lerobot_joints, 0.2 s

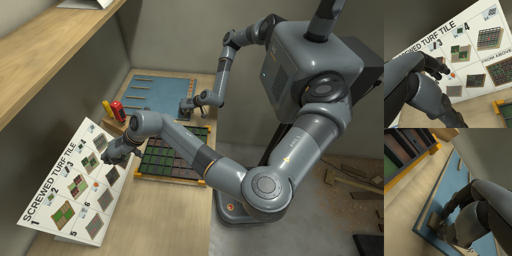R joints 24 59 -81 113 -11 -79 97, 449 -242 895, 7 -32 -94, 97 -20 14, 8, tips 17 29 124, 25 63 125, 6 44 75, -13 40 66. L joints 61 61 -68 102 46 -63 70, 670 188 1120, 1 -2 -100, -100 -10 -1, 94, tips 17 8 123, 29 -101 125, 6 -103 125, -13 -40 67. Torso joints 827. Base. Camera 448 561 1726, -3 -63 -77, -100 5 0
{"right_j1.pos": 24.2, "right_j2.pos": 58.9, "right_j3.pos": -80.7, "right_j4.pos": 112.7, "right_j5.pos": -11.1, "right_j6.pos": -79.0, "right_j7.pos": 96.6, "right_grip.pos": 8, "right_thumb_x.pos": 16.8, "right_thumb_y.pos": 29.3, "right_thumb_z.pos": 123.8, "right_index_x.pos": 25.0, "right_index_y.pos": 63.4, "right_index_z.pos": 124.8, "right_middle_x.pos": 5.6, "right_middle_y.pos": 44.0, "right_middle_z.pos": 75.2, "right_ring_x.pos": -13.1, "right_ring_y.pos": 40.3, "right_ring_z.pos": 66.5, "left_j1.pos": 60.9, "left_j2.pos": 60.9, "left_j3.pos": -68.1, "left_j4.pos": 101.7, "left_j5.pos": 45.6, "left_j6.pos": -63.1, "left_j7.pos": 69.7, "left_grip.pos": 98, "left_thumb_x.pos": 17.3, "left_thumb_y.pos": 8.2, "left_thumb_z.pos": 122.8, "left_index_x.pos": 28.6, "left_index_y.pos": -101.4, "left_index_z.pos": 124.6, "left_middle_x.pos": 5.6, "left_middle_y.pos": -102.5, "left_middle_z.pos": 124.6, "left_ring_x.pos": -13.1, "left_ring_y.pos": -40.3, "left_ring_z.pos": 66.8, "t1.pos": 826.5, "forward.pos": 0.0, "left.pos": 0.0, "turn_left.pos": 0.0}

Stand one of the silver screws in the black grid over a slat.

{"right_j1.pos": 24.3, "right_j2.pos": 58.9, "right_j3.pos": -80.7, "right_j4.pos": 112.7, "right_j5.pos": -11.1, "right_j6.pos": -79.0, "right_j7.pos": 96.6, "right_grip.pos": 1, "right_thumb_x.pos": 16.8, "right_thumb_y.pos": 35.3, "right_thumb_z.pos": 123.8, "right_index_x.pos": 25.0, "right_index_y.pos": 59.3, "right_index_z.pos": 124.8, "right_middle_x.pos": 5.6, "right_middle_y.pos": 44.0, "right_middle_z.pos": 75.3, "right_ring_x.pos": -13.1, "right_ring_y.pos": 40.3, "right_ring_z.pos": 66.6, "left_j1.pos": 60.9, "left_j2.pos": 60.9, "left_j3.pos": -68.1, "left_j4.pos": 101.7, "left_j5.pos": 45.6, "left_j6.pos": -63.1, "left_j7.pos": 69.7, "left_grip.pos": 98, "left_thumb_x.pos": 17.2, "left_thumb_y.pos": 8.1, "left_thumb_z.pos": 122.8, "left_index_x.pos": 28.7, "left_index_y.pos": -101.4, "left_index_z.pos": 124.5, "left_middle_x.pos": 5.6, "left_middle_y.pos": -103.0, "left_middle_z.pos": 124.6, "left_ring_x.pos": -13.2, "left_ring_y.pos": -40.5, "left_ring_z.pos": 66.9, "t1.pos": 826.5, "forward.pos": 0.0, "left.pos": 0.0, "turn_left.pos": 0.0}
